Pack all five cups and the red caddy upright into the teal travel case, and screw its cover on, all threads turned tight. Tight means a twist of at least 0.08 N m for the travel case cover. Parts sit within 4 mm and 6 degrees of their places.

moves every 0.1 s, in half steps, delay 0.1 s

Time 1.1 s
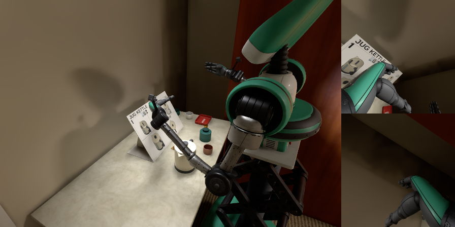C527 R562567558402483509509501600096t515488623i521606624m504606625r487607622l472604602e672619498 L488587468549486586582474449096t515512623i521394624m504394625r487393622l472396602e546632370

hold
Rm500498500
Ri498500500m500481499r500489501l500498501
Ri496500500m500456485r500458494l502476507
Ri495500500m502445462r502437467l506446496
Rm502459456r503449447l507439468
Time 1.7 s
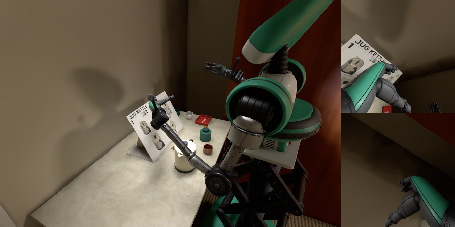C527 R562567558402483509509501600080t515488623i517606624m504561609r488563614l474577609e672619498 L488587468549486586582474449096t515512623i521394624m504394625r487393622l472396602e546632371

Ri498500500m502482469r502477457l505461455
Rl501489465
Rm500499494r500500496l500501484
Ri500499500m500500495r500501495
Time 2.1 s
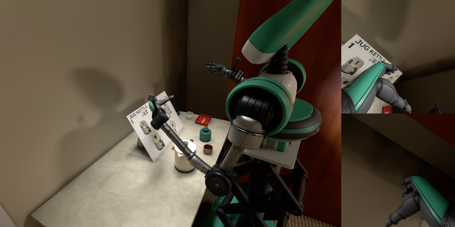C527 R562567558402483509509501600071t515488623i516605624m506543578r490540571l478539563e672619498 L488587468549486586582474449096t515512623i521394624m504394625r487393622l472396602e546632370

R498512506500504496500t500506501i500494501l501500497
R495532514499512488500t500511501i500491501
R493558524497524480500t500514504i500483503m500500499r500500498l500500498
R493578528494534470500t500503500i500496500m501500500r500500499l500500499e463528486
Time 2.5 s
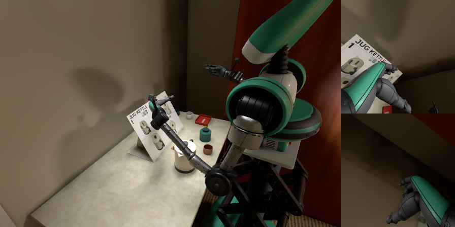C527 R562573562402491518518501598057t515497625i516595626m506544574r490541566l479539560e669622496 L488587468549486586582474449096t515512623i521394624m504394625r487393622l472396602e546632371

R495586528490538463500t500506501i500494501e462522494
R501584524486538457500t500519500i500484500m500500498r500500498l500501498e466512506
R507580518482532455500t500498499i500503500m499500500r500500501l501500500e471502519
R511574515479526451500t500501500i500498500m499500500r501500500e476494531
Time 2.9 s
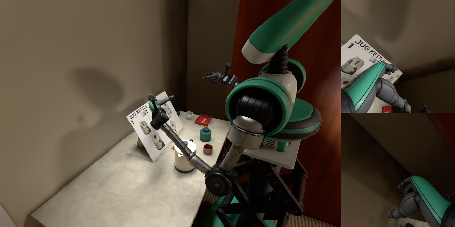C527 R562594568413525543544501590044t515506626i515587627m506544573r490540565l479539559e662624497 L488587468549486586582474449096t515512623i521394624m504394625r487393622l472396602e546632371

R513576515475518449500t500489498i500513498m500500501r500500501l500500501e478488537
R515580515473514448500t500494499e478486537
R511572511474510459500e478490529
R506552506483508471500e481494519
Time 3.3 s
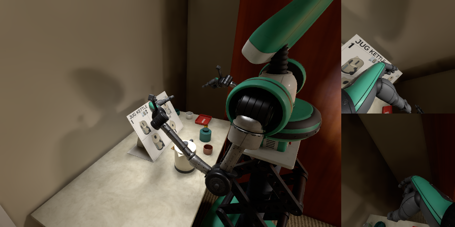C527 R566611571431558543553500585056t515499625i515595625m506544574r490540566l478539559e658622503 L488588468549486586582474449096t515512623i521394624m504394625r487393622l472396602e546632371

R502530504491506483500
hold
hold
hold
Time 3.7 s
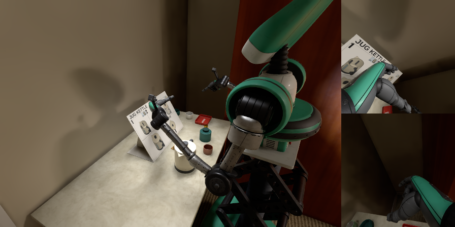C527 R566614571435562543554500584056t515498625i515595625m506544574r490540566l478539559e656622505 L488587468549486586582474449096t515512623i521394624m504394625r487393622l472396602e546632370

B499500504
B497501513
B495502526
B492504538
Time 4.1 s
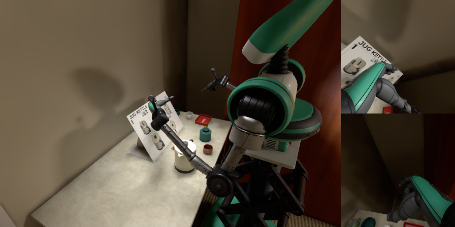C527 R561614569433562540551500586056t515498625i515595625m506544574r490540566l478539559e653622505 L487588463546486588584474452096t515512623i521394624m504394625r487393622l472396602e548632367

L500498496 B490505550
B487505561
B486505570
R502500500 B484506576
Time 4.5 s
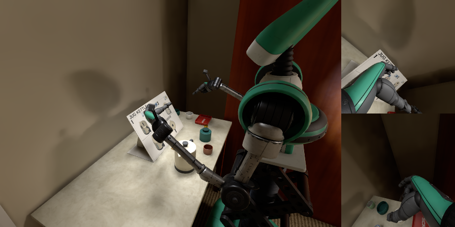C527 R539614554427562529536500593056t515498625i515595625m506544574r490540566l478539559e641622507 L484587437530486594591474467096t515512623i521394624m504394625r487393622l472396602e560632353

B484506579
B483506581
B483506580
B484506576
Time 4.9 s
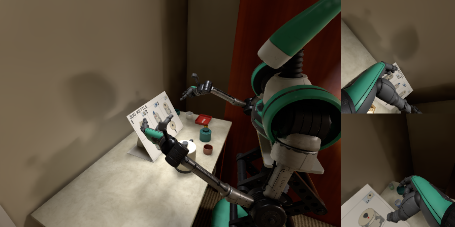C527 R514614528423562511514500599056t515498625i515595625m506544574r490540566l478539559e624622505 L487587402508486599596474488096t515512623i521394624m504394625r487393622l472396602e580632337

B485506570
B487505562
B489505552
B492503541
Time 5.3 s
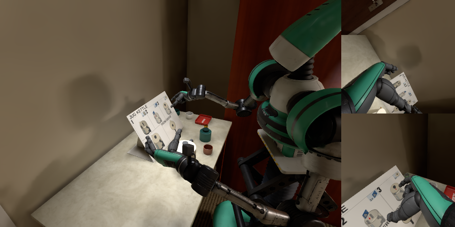C527 R499613504422562497496500600056t515498625i515595625m506544574r490540566l478539559e611622501 L495587375490486599596474506096t515512623i521394624m504394625r487393622l472396602e597632328

B494503528
B497501514
hold
hold
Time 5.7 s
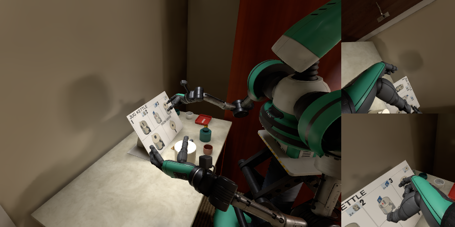C527 R495613496422562493491500600056t515498625i515595625m506544574r490540566l478539559e607622500 L498587367485486598596474511096t515512623i521394624m504394625r487393622l472396602e603632326

hold
hold
hold
R511510519500502496500
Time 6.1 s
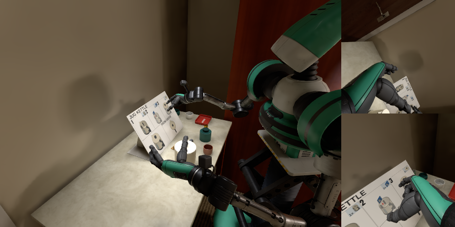C527 R495614497422562493491500600056t515498625i515595625m506544574r490540566l478539559e607622500 L498587368485486598596474511096t515512623i521394624m504394625r487393622l472396602e603632326

R524524543501504490500
R538538570501506486500
R548546587501508486500e557486523
R551550593501508484500e561482523
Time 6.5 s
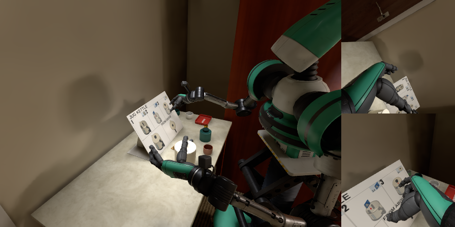C527 R502621509427568496495500600056t515498625i515595625m506544574r490540566l478539559e616620503 L498587368485486598596474511096t515512623i521394624m504394625r487393622l472396602e603632326

R553550595501508484500e557484517
R551550595501508484500e554484511
R551552595501508484500e548486509
R551550593501508484500e542486506
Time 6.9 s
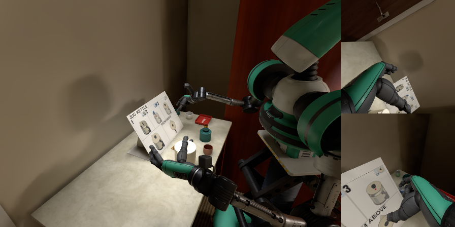C527 R514633531436577500500500600056t515498625i515595625m506544574r490540566l478539559e627617506 L498587368485486598596474511096t515512623i521394624m504394625r487393622l472396602e603632326

R551552595501508484500e536486506
R549552595501508486500e528486507
R547554595499508486500e520486509
R547556595499508484500e511486511
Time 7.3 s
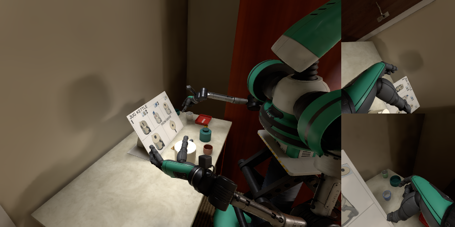C527 R524643548444583502505500600056t515498625i515595625m506544574r490540566l478539559e633614507 L498588368485486598596474511096t515512623i521394624m504394625r487393622l472396602e603632326

R545550591501508484500e503486512
R534540570501508486500
R522526543499506488500
R509510520
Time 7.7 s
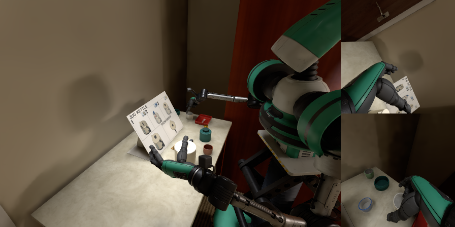C527 R531652563452588504510500600056t515498625i515595625m506544574r490540566l478539559e633612510 L498587368485486598596474511096t515512623i521394624m504394625r487393622l472396602e603632326

hold
hold
hold
hold
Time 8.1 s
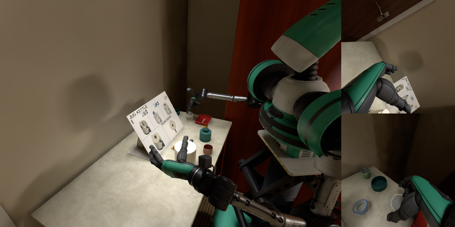C527 R531652564453588505510500599056t515498625i515595625m506544574r490540566l478539559e633612510 L498587368485486598596474511096t515512623i521394624m504394625r487393622l472396602e603632326

hold
hold
hold
R514514505
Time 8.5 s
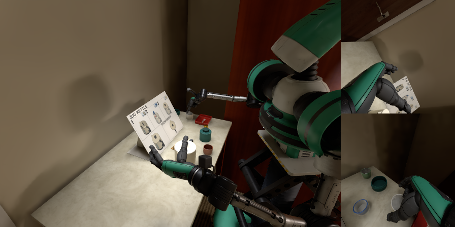C527 R531652564453588505510500599056t515498625i515595625m506544574r490540566l478539559e633612510 L498587368485486598596474511096t515512623i521394624m504394625r487393622l472396602e603632326

R526530507
R524542507
R514544505
R506538502e502504494
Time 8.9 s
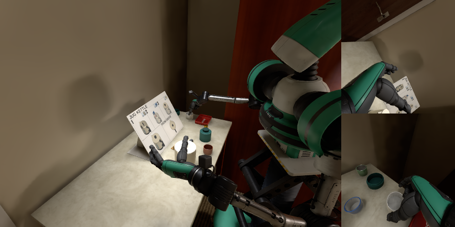C527 R535660566453588504510500599056t515498625i515595625m506544574r490540566l478539559e635614507 L498587368485486598596474511096t515512623i521394624m504394625r487393622l472396602e603632326

R502526500
R500512500502500500500
hold
hold
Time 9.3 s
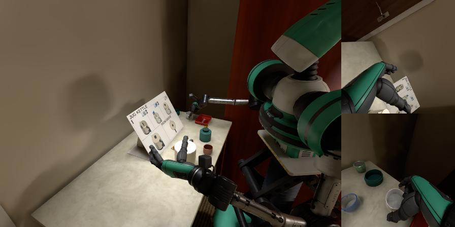C527 R536664566453588505510500599056t515498625i515595625m506544574r490540566l478539559e635614507 L498587368485486598596474511096t515512623i521394624m504394625r487393622l472396602e603632326

hold
hold
Rt500502500i500495501
Rt500504500i500493501
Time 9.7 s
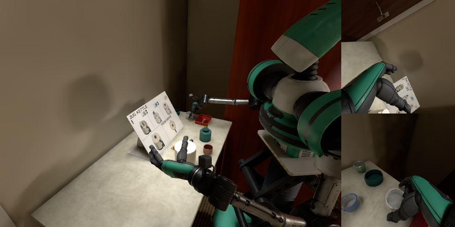C527 R535664566453588505510500599055t515499625i515595625m506544574r490540566l478539559e635614507 L498587368485486598596474511096t515512623i521394624m504394625r487393622l472396602e603632326

hold
Rt500504500i500496500
Rt500503500i500497500
Rt500503500i500497500
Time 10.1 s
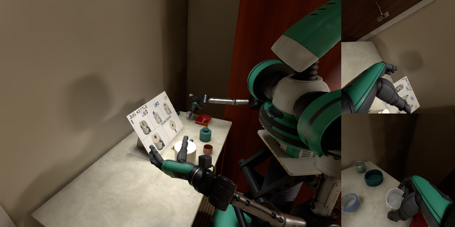C527 R536664566453588505510500599047t515503625i515588626m506544574r490540566l478539559e635614507 L498587368485486598596474511096t515512623i521394624m504394625r487393622l472396602e603632326

Rt500503500i500497500
Rt500503500i500497500
Rt500503500i500497500
Rt500503500i500496500
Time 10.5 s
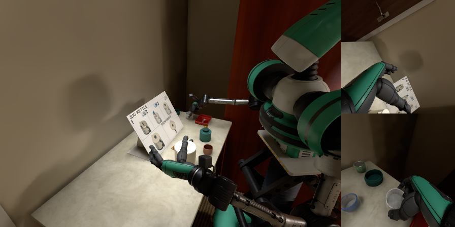C527 R536664566453588505510500599042t515507625i515584626m506544574r490540566l478539559e635614507 L498587368485486598596474511096t515512623i521394624m504394625r487393622l472396602e603632326

Rt500503500
Rt500503500i500496500
Rt500499500i500499500
Rt500505500i500494500m500500499r500500499
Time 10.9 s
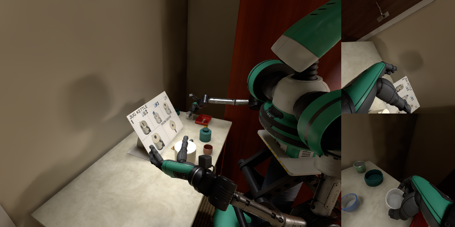C527 R536664566453588505510500599040t515508625i515582626m506544574r490540566l478539559e635614507 L498587368485486598596474511096t515512623i521394624m504394625r487393622l472396602e603632326

Rt500511500i500489499m500500497r500500497l501500497
Rt501515499i501486498
Rm500500497r500500497
Rt500515498i501485498m500500497r500500497l501501498
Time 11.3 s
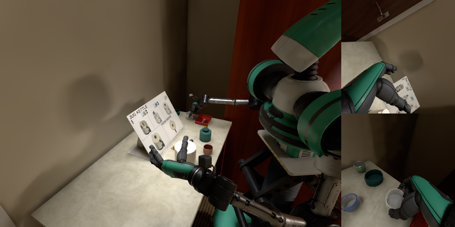C527 R535664566453588505510500599037t515510625i515581625m506544570r490540562l479539556e635614507 L498587368485486598596474511096t515512623i521394624m504394625r487393622l472396602e603632326

Rm500500497l501501498
Rm500500497r500500497l500500498
Rt501515499m500500497l500500498
R500494500m500500497r500501497l500500498
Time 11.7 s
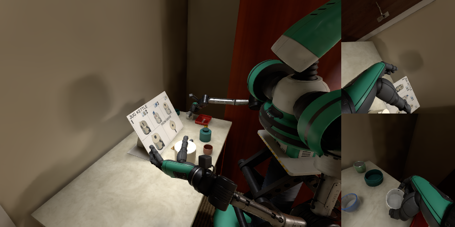C527 R535664566453588505510500599037t515510624i515580625m506544566r490540559l479540554e635614507 L498587368485486598596474511096t515512623i521394624m504394625r487393622l472396602e603632326

R496474504500502500500
R485448509500506500500m500501497r500501498l500501498
R456432528500510500500
R425432546500516500500e412478539
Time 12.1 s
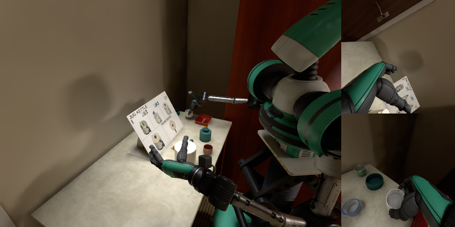C527 R532655568453588507514500599038t515509624i515580625m506545563r490541557l478541552e631613509 L498587368485486598596474511096t515512623i521394624m504394625r487393622l472396602e603632326

R405458561498520500500r499501499l500501499e382474538
R402486565498518500500
R425504552500514500500
R454510532502508500500
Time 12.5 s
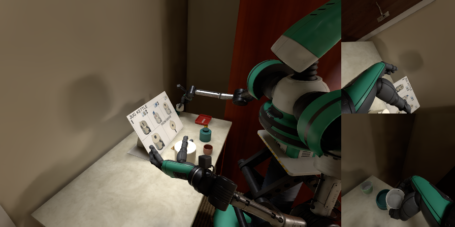C527 R513651581455589511526501597038t515510624i515580625m506545563r490542556l478542551e607608515 L497587368485486598596474511096t515512623i521394624m504394625r487393622l472396602e603632326

R479510513502504500500
hold
hold
hold
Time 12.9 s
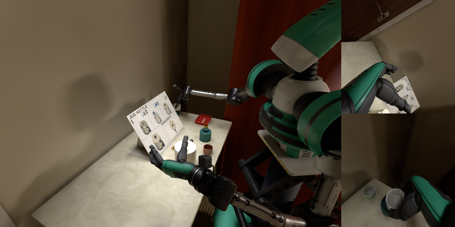C527 R511652583455588513528500596038t515510624i515580625m506545563r490542556l478542551e602608514 L498587368485486598596474511096t515512623i521394624m504394625r487393622l472396602e603632326

hold
hold
hold
hold
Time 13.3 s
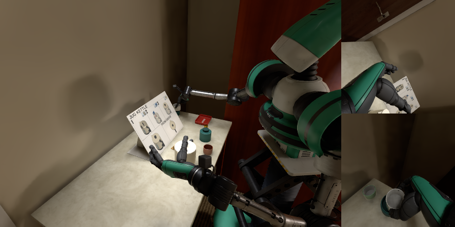C527 R511652583455588513527500596038t515510624i515580625m506545563r490542556l478542551e602608514 L498587368485486598596474511096t515512623i521394624m504394625r487393622l472396602e603632326

hold
R496500502
R492502504
R490502503
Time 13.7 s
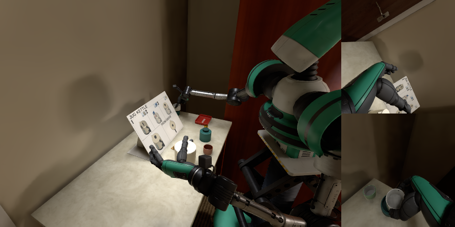C527 R510652583455588513527500596038t515510624i515580625m506545563r490542556l478542551e601608514 L498587368485486598596474511096t515512623i521394624m504394625r487393622l472396602e603632326

R490502503
R490502503
R492504504
R494508502
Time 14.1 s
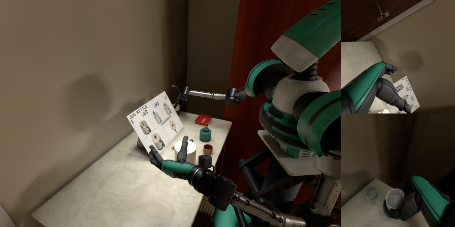C527 R508653584455588513527500596038t515510624i515580625m506545563r490542556l478542551e598607513 L498587368485486598596474511096t515512623i521394624m504394625r487393622l472396602e603632326

R496510500
R498510500
R502510500
R502510500
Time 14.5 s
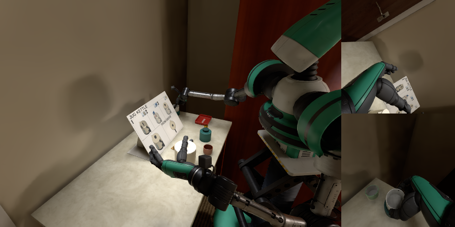C527 R507655584455588513527500596038t515510624i515580625m506545563r490542556l478542551e597608512 L498587368485486598596474511096t515512623i521394624m504394625r487393622l472396602e603632326

R502510500
R500510500
R500512500
R500512498
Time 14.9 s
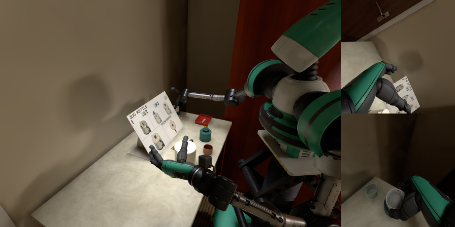C527 R507658584455588513528500596038t515510624i515580625m506545563r490542556l478542551e597608512 L498587368485486598596474511096t515512623i521394624m504394625r487393622l472396602e603632326

R500510498
R500510500
R500510500
R500512500
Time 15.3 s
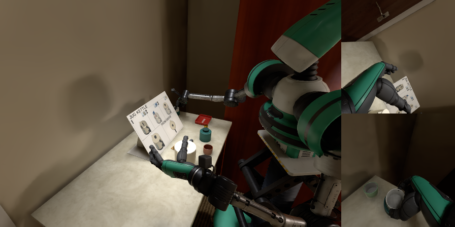C527 R507660584455588513528500596038t515510624i515580625m506545563r490542556l478542551e596609511 L498587368485486598596474511096t515512623i521394624m504394625r487393622l472396602e603632326

R500510498
R500508500
hold
hold
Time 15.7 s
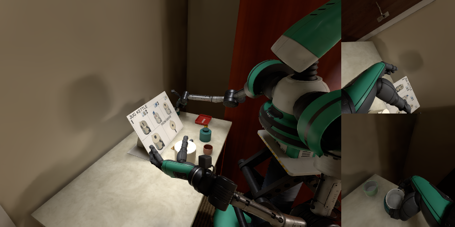C527 R507662584455588513528500596038t515510624i515580625m506545563r490542556l478542551e596609511 L498587368485486598596474511096t515512623i521394624m504394625r487393622l472396602e603632326

hold
R502500500t500508500i501493500
Rt501500500i500499500
Rt500499500i500501500
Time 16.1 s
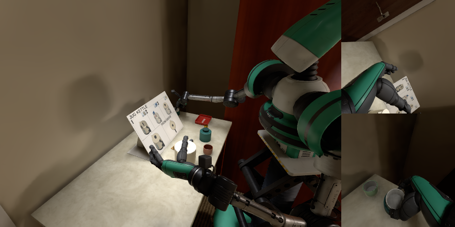C527 R508662584455588513528500596040t515508624i515581625m506545563r490542556l478542551e596609511 L498587368485486598596474511096t515512623i521394624m504394625r487393622l472396602e603632326

R500494500t500499500i500502500
R500470500t500498500i500502500
R500440500500496500500t500498500i500503500
R502416492498474494500t500493500i500509500m500499504r500500503l500499503e540472534
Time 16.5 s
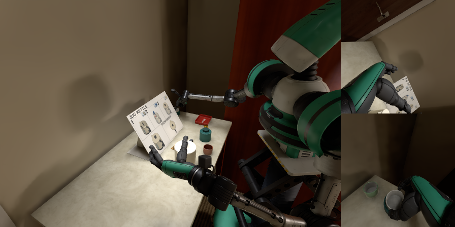C527 R507654584455588512525500597044t515506624i515585625m506545563r490542556l478542551e597608512 L498587368485486598596474511096t515512623i521394624m504394625r487393622l472396602e603632326

R503406482497448488500t500495500m500498507r500499504
R504400468499434484500m500498507r501497505l501498506
R504406456501430482500m500500506r500499505l501499503
R505414444503430482500m500501505r500500504l500500503
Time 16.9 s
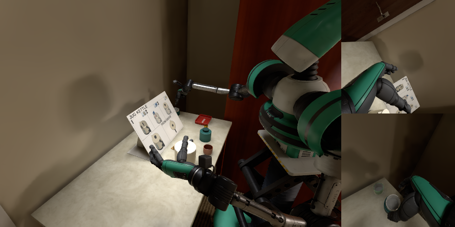C527 R509638577463593496486499599051t515501624i515592625m506543571r490540562l478540556e609600521 L498587368485486598596474511096t515512623i521394624m504394625r487393622l472396602e603632326

R503424438503430482500r500501503l500500502
R506434432505432484500r500500502
R510444430507432484500r500500502
R512454427509430486500l501500501
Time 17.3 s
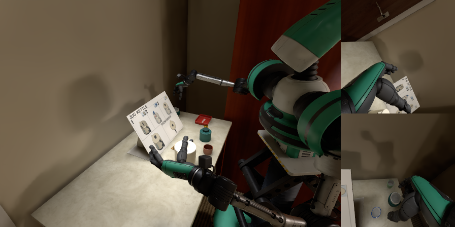C527 R510624563479597486442499581051t515501624i515592625m506544574r490540565l478540558e615593524 L498587368485486598596474511096t515512623i521394624m504394625r487393622l472396602e603632326

R514464425511430487500
R516474423513432489500l500499501
R518482421515432491500l500499501
R520492419514432493500
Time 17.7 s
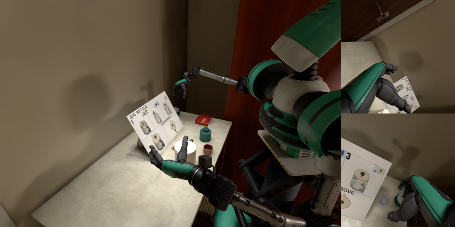C527 R514618548493599489411499545051t515501624i515592625m506544574r490540566l478539559e619593525 L498587368485486598596474511096t515512623i521394624m504394625r487393622l472396602e603632326

R522500415516432493500
R525508413516432497500
R527516411516430499500
R531524409516432501500
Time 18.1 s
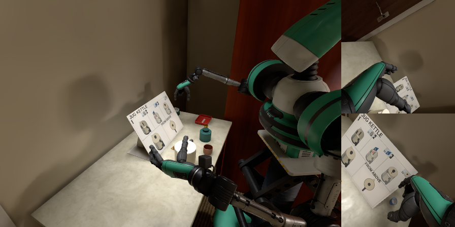C527 R519619530499600500400499498051t515501624i515592625m506544574r490540566l479539560e623596523 L498587368485486598596474511096t515512623i521394624m504394625r487393622l472396602e603632326

R533530408516432501500e529516487
R537536408516432503500e533516486
R539540406516432507500e535518484
R543546402514432509500
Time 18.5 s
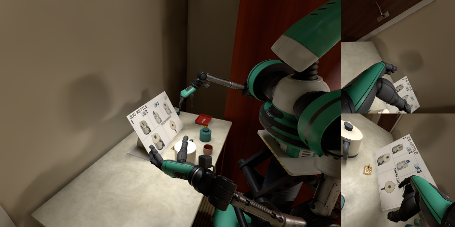C527 R527627509492599512415500447051t515501624i515592625m506544574r490540566l479539560e630600520 L498587368485486598596474511096t515512623i521394624m504394625r487393622l472396602e603632326

R545550400512432509500
R547554398511432511500
R551558399509432513500
R553558399507432514500
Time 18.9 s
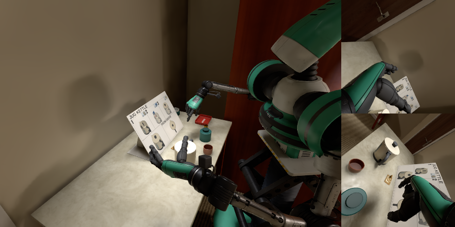C527 R536637491480597514445500416051t515501624i515592625m506544574r490540566l479539560e638603515 L498587368485486598596474511096t515512623i521394624m504394625r487393622l472396602e603632326

R553558399505432516500
R555558399505434516500
R555558401503434516500
R553552409501432516500
